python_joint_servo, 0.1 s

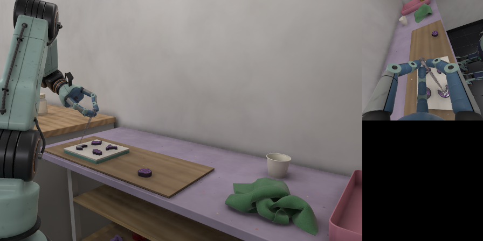R joints -61 22 99 -48 106 -69, 301 217 165, 25 -84 -48, -67 20 -71, 9, tips 0 -12 145, 14 8 147, -9 3 145. Torso joints 149. Camera -215 -677 357, 72 65 -22, 67 -74 1
arm.servo_j([-1.057, 0.380, 1.720, -0.835, 1.851, -1.199])
arm.gripper.move(0.009)
arm.move_thumb(0.000, -0.012, 0.145)
arm.move_index(0.014, 0.008, 0.147)
arm.move_middle(-0.009, 0.003, 0.145)
torso.move(0.149)

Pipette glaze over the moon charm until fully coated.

arm.servo_j([-1.059, 0.381, 1.722, -0.839, 1.853, -1.198])
arm.gripper.move(0.000)
arm.move_thumb(0.000, -0.011, 0.145)
arm.move_index(0.009, 0.006, 0.144)
arm.move_middle(-0.005, 0.003, 0.144)
